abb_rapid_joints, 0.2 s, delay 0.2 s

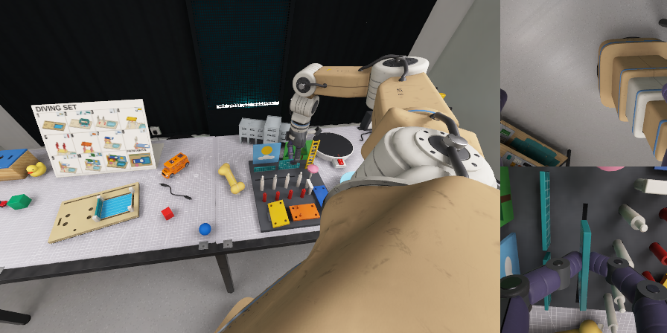R joints 98 81 -110 83 -76 2 -47, 301 -589 871, 1 0 -100, -76 64 -1, 0, tips 0 -7 145, 0 8 146. L joints 144 32 -134 86 -84 43 -141, 404 355 1135, 0 0 -100, 0 -100 0, 126, tips 0 75 146, 0 -74 147. Torso joints 511. Base. Head -50 45. Camera 72 -64 1383, 45 -54 -71, -77 -64 0
T_ROB_R: MoveAbsJ [97.5,80.6,-109.7,83.4,-75.9,2.3,-46.9], vmax, fine, tool0;
T_ROB_R: g_MoveTo 0.0;
T_ROB_R: Set_thumb [0.0,-7.0,144.7];
T_ROB_R: Set_index [0.0,8.3,146.1];
T_ROB_L: MoveAbsJ [143.9,31.9,-134.0,86.3,-84.2,43.1,-140.8], vmax, fine, tool0;
T_ROB_L: g_MoveTo 126.1;
T_ROB_L: Set_thumb [0.0,74.6,146.0];
T_ROB_L: Set_index [0.0,-74.0,146.6];
Set_torso [510.7];
Set_base [0.0,0.0,0.0];
Set_head [-49.9,44.9];

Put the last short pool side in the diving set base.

T_ROB_R: MoveAbsJ [101.0,79.2,-107.3,85.7,-82.3,2.4,-58.3], vmax, fine, tool0;
T_ROB_R: Set_thumb [0.0,22.8,124.8];
T_ROB_R: Set_index [0.0,-35.8,111.1];
Set_base [-0.1,-0.1,0.0];
Set_head [-49.8,44.9];
